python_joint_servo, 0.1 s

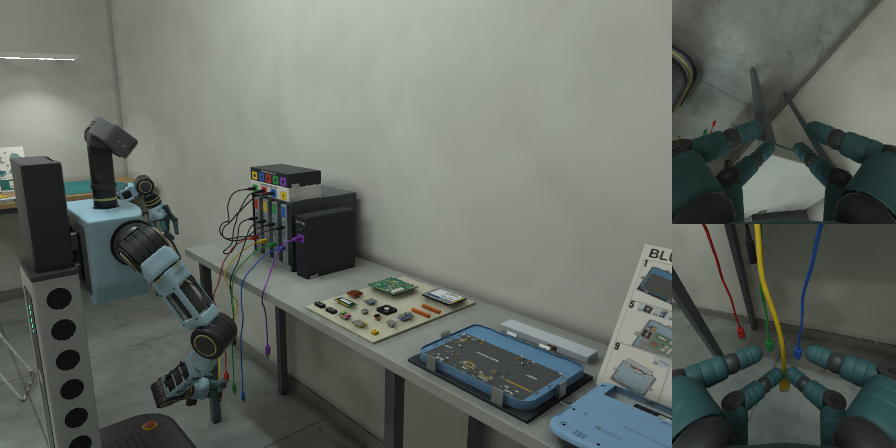R joints 31 28 -127 87 -59 -79 -139, 307 -79 435, 88 32 -35, 34 -94 0, 36, tips 19 -26 111, 19 26 111, -19 9 129, -19 -8 128. L joints 137 112 -118 123 81 -92 -127, 385 458 803, 36 -1 -93, 71 65 27, 37, tips 19 27 111, 19 -26 111, -19 -18 131, -19 19 131. Torso joints 473. Base. Camera -317 -1495 1324, 60 77 -24, 79 -62 -1
right.servo_j([0.549, 0.482, -2.215, 1.515, -1.024, -1.375, -2.420])
right.gripper.move(0.036)
right.move_thumb(0.019, -0.026, 0.111)
right.move_index(0.019, 0.026, 0.111)
right.move_middle(-0.019, 0.009, 0.129)
right.move_ring(-0.019, -0.008, 0.128)
left.servo_j([2.392, 1.959, -2.055, 2.146, 1.405, -1.607, -2.214])
left.gripper.move(0.037)
left.move_thumb(0.019, 0.027, 0.111)
left.move_index(0.019, -0.026, 0.111)
left.move_middle(-0.019, -0.018, 0.131)
left.move_ring(-0.019, 0.019, 0.131)
torso.move(0.473)
base.move(0.000, 0.000, 0.000)

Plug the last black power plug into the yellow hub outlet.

right.servo_j([0.549, 0.482, -2.215, 1.515, -1.025, -1.376, -2.420])
right.move_index(0.019, 0.027, 0.111)
right.move_middle(-0.019, -0.010, 0.118)
right.move_ring(-0.019, 0.010, 0.118)
left.servo_j([2.269, 2.049, -2.181, 2.176, 1.216, -1.432, -2.456])
left.move_index(0.019, -0.027, 0.111)
left.move_middle(-0.019, -0.019, 0.130)
left.move_ring(-0.019, 0.019, 0.130)
